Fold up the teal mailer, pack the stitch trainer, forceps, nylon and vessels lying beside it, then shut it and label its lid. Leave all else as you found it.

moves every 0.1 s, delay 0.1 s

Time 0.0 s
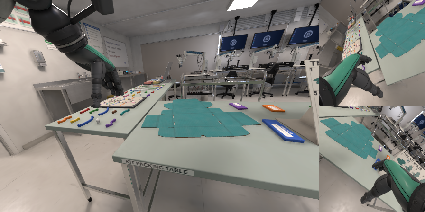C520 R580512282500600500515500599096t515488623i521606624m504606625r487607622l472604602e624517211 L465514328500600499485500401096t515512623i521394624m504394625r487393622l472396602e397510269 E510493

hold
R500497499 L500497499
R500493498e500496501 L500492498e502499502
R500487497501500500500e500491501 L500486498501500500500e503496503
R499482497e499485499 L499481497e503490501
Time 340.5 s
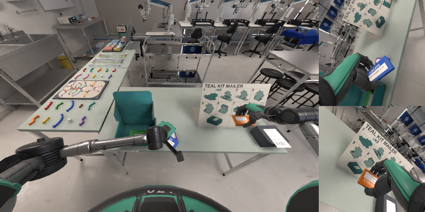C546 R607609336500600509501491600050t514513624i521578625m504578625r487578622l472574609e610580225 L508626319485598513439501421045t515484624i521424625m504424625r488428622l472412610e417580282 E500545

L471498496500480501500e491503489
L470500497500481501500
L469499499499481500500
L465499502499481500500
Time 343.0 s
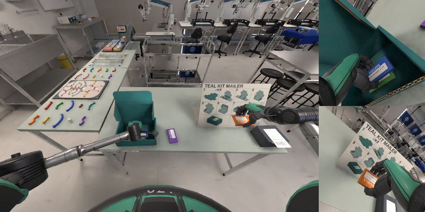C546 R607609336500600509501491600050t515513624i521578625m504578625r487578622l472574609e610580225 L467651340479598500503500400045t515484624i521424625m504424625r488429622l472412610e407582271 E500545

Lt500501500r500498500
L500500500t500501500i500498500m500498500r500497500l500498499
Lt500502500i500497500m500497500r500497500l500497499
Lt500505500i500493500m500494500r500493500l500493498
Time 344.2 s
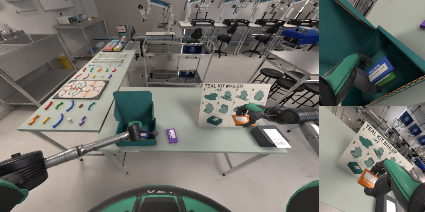C546 R607609336500600509501491600050t515513624i521578625m504578625r487578622l472574609e610580225 L467651340479598499503500400080t515501625i521406626m504406626r487406622l472400604e407582271 E500545

L500489500l500503501
L500478499l500502501
L500466497
L500459494
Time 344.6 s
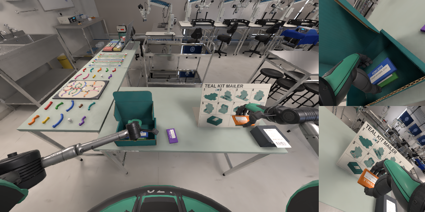C546 R607609336500600509501491600050t515513624i521578625m504578625r487578622l472574609e610580225 L467645339479598500503500400080t515501625i521406626m504406626r487406622l473405607e406581271 E500545

L504457487500502500500
L510461479500505500500e490490501
L519472468500510501500e494494500
L526484461500514502500e498500497
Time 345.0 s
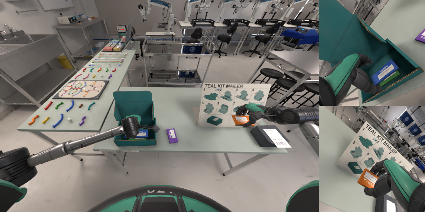C546 R607609336500600509501491600050t515513624i521578625m504578625r487578622l472574609e610580225 L470629333480598501498501400080t515501625i521406626m504406626r487406622l473405607e402577271 E500545

L530492460500516501500e502504497
L531495465500518501500
L530497475500518501500
L529498485501518501500
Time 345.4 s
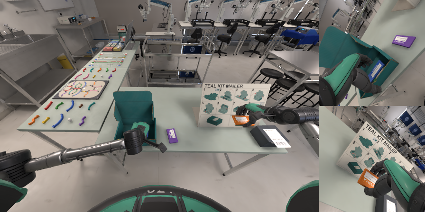C546 R607609336500600509501491600050t515513624i521578625m504578625r487578622l472574609e610580225 L482625318479597507475502403080t515501625i521406626m504406626r488406622l473405607e402578271 E500545

Rt499521497m501493498 L527499492501518501500
L526500496501519501500
L526500499500519501500
L525501501500518501500
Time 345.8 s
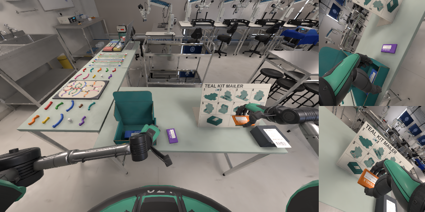C546 R607609336500600509501491600050t514513624i521578625m505578625r487578622l472574609e610580225 L493625315479597514450502413080t515501625i521406626m504406626r488406622l473405607e405579273 E500545

L525501502501518501500
L524501504501518501500e508495513
L524502506501519500500e509494514
L523503509500519500500e508494514
